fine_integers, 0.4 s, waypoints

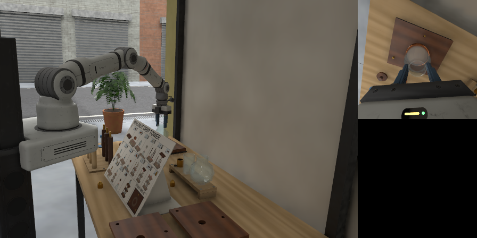R 777 89 869, 0 0 -100, 0 -100 0, 47. Base. Camera -542 -984 1293, 79 57 -22, 59 -81 3
77727,8906,86881,31381,-7,-54,4686,0,0,0

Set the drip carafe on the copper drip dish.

77760,8901,86306,31412,-3,-2,3900,-41,0,-1
